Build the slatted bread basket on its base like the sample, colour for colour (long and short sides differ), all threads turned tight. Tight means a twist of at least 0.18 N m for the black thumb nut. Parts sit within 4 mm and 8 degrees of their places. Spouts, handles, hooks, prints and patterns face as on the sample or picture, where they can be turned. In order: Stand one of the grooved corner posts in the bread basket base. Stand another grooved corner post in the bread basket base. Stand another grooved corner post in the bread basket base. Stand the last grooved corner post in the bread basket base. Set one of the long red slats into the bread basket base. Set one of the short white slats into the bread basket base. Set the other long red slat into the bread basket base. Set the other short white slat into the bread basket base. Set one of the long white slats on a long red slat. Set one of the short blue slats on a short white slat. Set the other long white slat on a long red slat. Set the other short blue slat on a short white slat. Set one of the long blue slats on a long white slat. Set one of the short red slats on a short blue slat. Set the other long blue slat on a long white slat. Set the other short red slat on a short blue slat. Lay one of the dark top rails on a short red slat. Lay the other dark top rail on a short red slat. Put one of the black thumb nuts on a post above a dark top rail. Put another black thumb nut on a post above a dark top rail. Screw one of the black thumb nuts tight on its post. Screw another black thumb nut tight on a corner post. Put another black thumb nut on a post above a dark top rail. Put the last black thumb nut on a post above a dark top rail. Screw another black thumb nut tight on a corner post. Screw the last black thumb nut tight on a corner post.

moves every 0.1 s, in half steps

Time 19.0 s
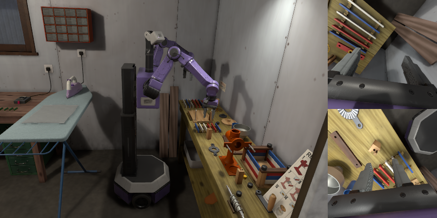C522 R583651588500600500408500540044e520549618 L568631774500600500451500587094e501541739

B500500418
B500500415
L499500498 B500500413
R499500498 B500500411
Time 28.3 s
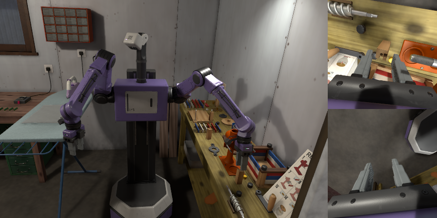C522 R401651475500600500533500594044e426549540 L605667474501598480493520598044e556566536

L499552490
L499534493
L499522496
hold
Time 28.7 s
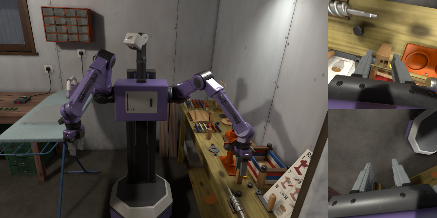C522 R401651475500600500533500594044e426549540 L605673472501598480492520598044e558570533

L500506500
hold
L500500500500500500460
L500500500500500500460
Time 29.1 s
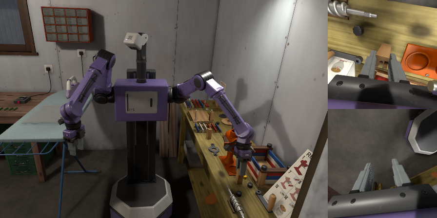C522 R401651475500600500533500594044e426549540 L605673472502598480492520598027e558570533

L500502500500500500471
hold
hold
hold
L500488500
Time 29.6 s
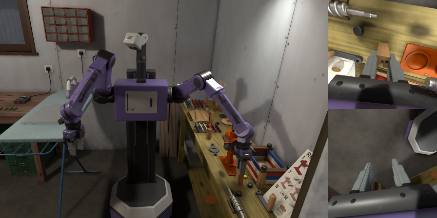C522 R401651475500600500533500594044e426549540 L605673473501598480493520598026e558570533

L500464500
L502426499503502500500e476468515
L498392501504504499500
L494368502508506501500
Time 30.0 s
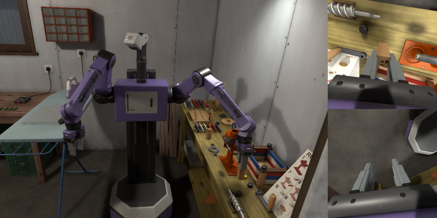C522 R401651475500600500533500594044e426549540 L605662472501598481494519598026e555566535

L488360505511508501500
L464370510516512500500
L436388517518514500500
L400420524518514500500
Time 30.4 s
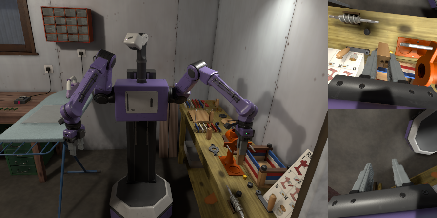C522 R401651475500600500533500594044e426549540 L599642474500599489500511599026e549559540

L377448527518512500500
L365472529516512500500
L368486527514510501500
L390494524511508501500
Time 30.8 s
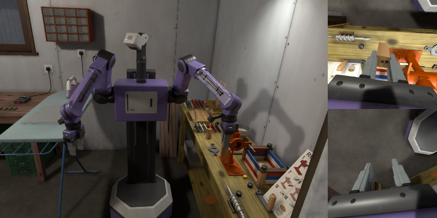C522 R401651475500600500533500594044e426549540 L582637478500600496505504600026e536552544

L415498519508506501500
L448500512506504501500
hold
hold
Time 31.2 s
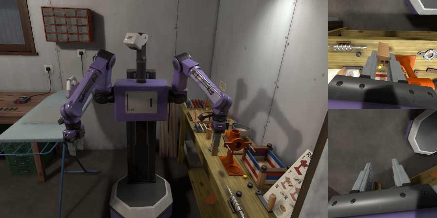C522 R401651475500600500533500594044e426549540 L571637480500600500508500600026e529550546

L497500500
hold
hold
B497500500
B488500500
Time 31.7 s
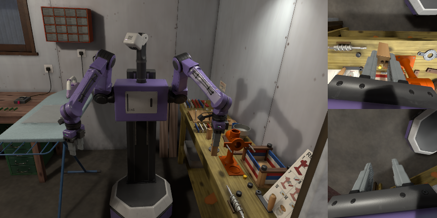C522 R401651475500600500533500594044e426549540 L570637480500600500508500600026e529550547

B476500500
B463500499
B451500499
B442500499
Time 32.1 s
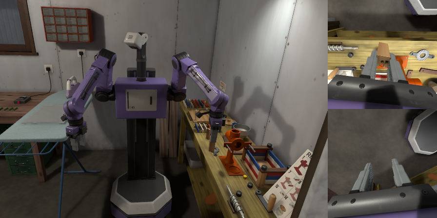C522 R400651489500600500533500594044e425549554 L569637493500600500508500600026e528550560

B436500500
B433500499
B432500499
B435500499
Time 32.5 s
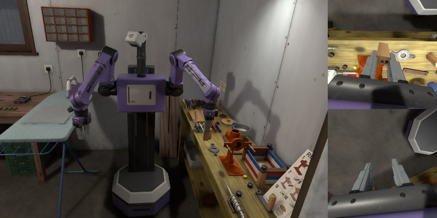C522 R397651516500600500533500594044e422549581 L566637521500600500508500600026e525550587

B440500500
B448500500
B458500500
B471500500
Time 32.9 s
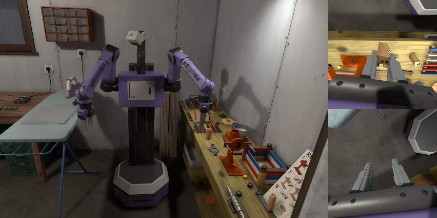C522 R395651538500600500533500594044e420549602 L564636543500600499508501600026e523550609

B484500500
B495500502
B500500507
B501500515
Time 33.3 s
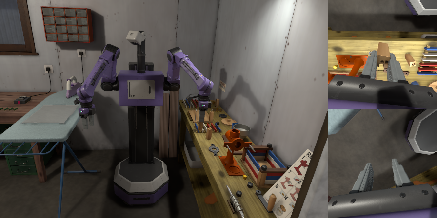C522 R395651541500600500533500595044e420549606 L564637547500600500508500600026e523550613

B500500525
R503498503 L502498506500500500500 B500500533
L504498505 B500500541
B500500548
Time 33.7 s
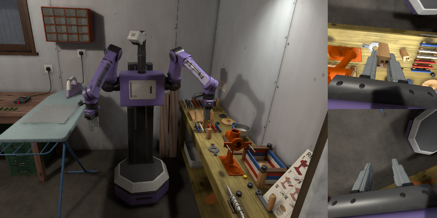C522 R406651536500600500524500597044e425549603 L574636556500600500499500600026e527550618

B500500555
R503498500 L501500502 B500500561
B500500567
R503498500 B500500573
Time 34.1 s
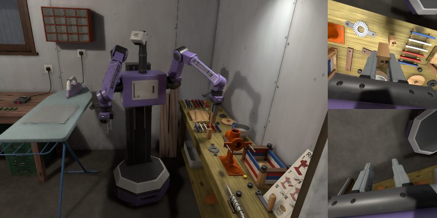C522 R429651529500600500508500600044e436549598 L591637577500600500482500598026e534550630

L501500502 B500500577
L501500502 B500500581
B500500584
B500500587
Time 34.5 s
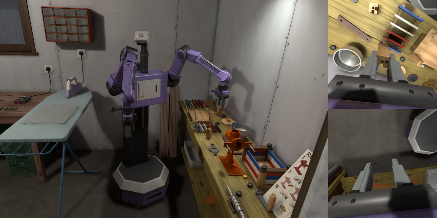C522 R461651525500600500485500599044e453549594 L608637609500600500460500592026e540550648

B500500588
B500500589
B500500588
B500500588
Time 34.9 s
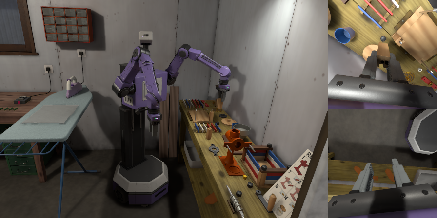C522 R496651529500600500461500592044e471549594 L617637647500600500439500579026e542550668

B500500586
B500500584
B500500579
B500500575
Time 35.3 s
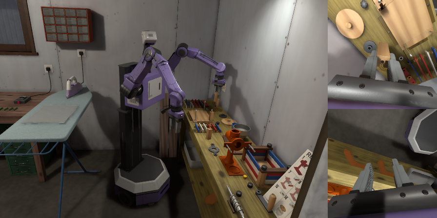C522 R528651541500600500440500580044e488549598 L617637685500600500422500562026e539550687

B500500570
B500500565
B500500559
B500500553
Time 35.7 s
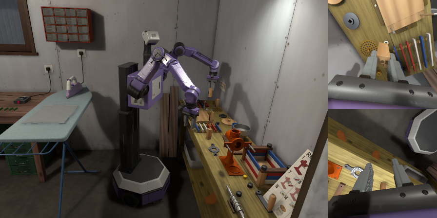C522 R548651554500600500427500569044e500549604 L612637711500600500412500548026e534550702

R499500498 L500498497 B500500545
B500500537
R497500497 B500500529
L500500497 B500500521
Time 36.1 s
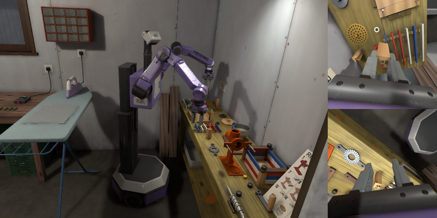C522 R562651567500600500419500558044e507549609 L604637730500600500407500536026e529550709

L500500497 B500500513
R497500497 L500500497
hold
R499500498
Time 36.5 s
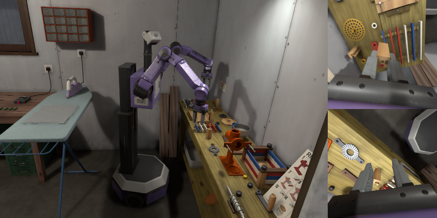C522 R564651569500600500417500556044e508549610 L603637734500600500406500534026e528550711

hold
hold
L500500500500508500500
L500500497500516500500
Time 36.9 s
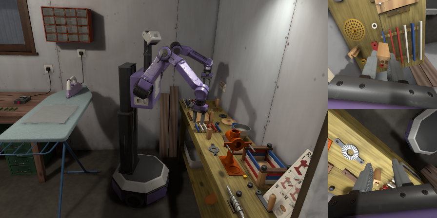C522 R563651569500600500418500557044e508549610 L603637733500600500406500534026e529550711

L499500493500528500500
L499498490500536500500
L498498488500544500500
L498500488500550500500
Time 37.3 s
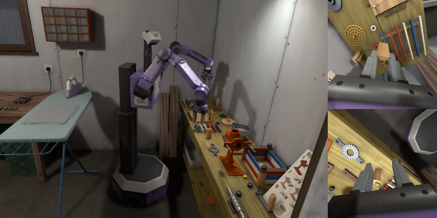C522 R563651568500600500418500557044e508549610 L603637732500600500414500550026e528549712

L498500488500552500500
L498500488500552500500
L498500488500552500500
L498500488500552500500
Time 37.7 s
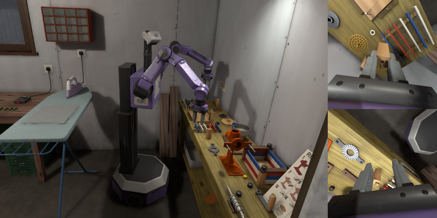C522 R563651568500600500418500557044e508549610 L603637730500600500431500573026e527549715

L498500488500552500500
L498500488500552500500
L498500488500552500500
L498500488500552500500
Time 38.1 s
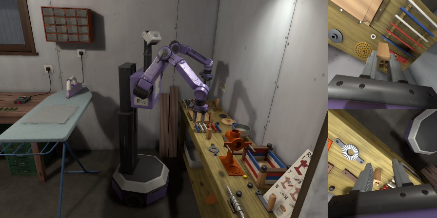C522 R563651569500600500418500557044e508549610 L603637729500600500452500587026e526548717

L498498488500552500500
L498498488500552500500
L498498488500552500500
L500500487500552500500
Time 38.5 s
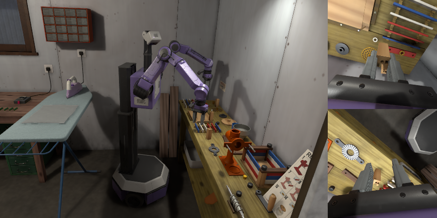C522 R563651569500600500418500557044e508549610 L602637726500600500482500598026e526547720

L498500488500552500500
L500500487498552501500
L498500488500552500500
L498500488500552500500
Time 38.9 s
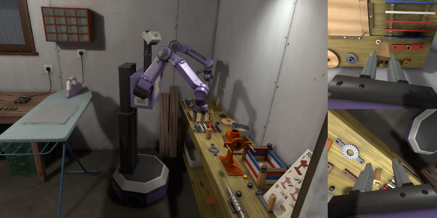C522 R563651568500600500418500557044e508549610 L602637725500600500511500599026e526547724

L498500488500552500500
L498498488500552500500
L498498488500552500500
L500498487500552500500
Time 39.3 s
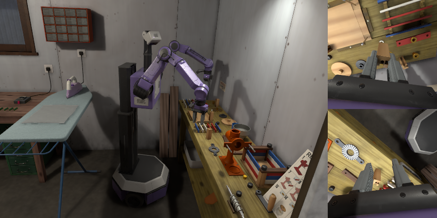C522 R563651568500600500418500557044e508549610 L602637723500600500535500594026e525547727

L498500488500552500500
L498500488500552500500
L498500488500552500500
L498500488500552500500
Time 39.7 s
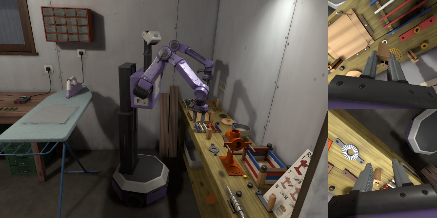C522 R563651568500600500418500557044e508549610 L602637721500600500563500578026e526547730

L498500488500552500500
L500500487500552500500
L500500487500552500500
L500498487500552500500
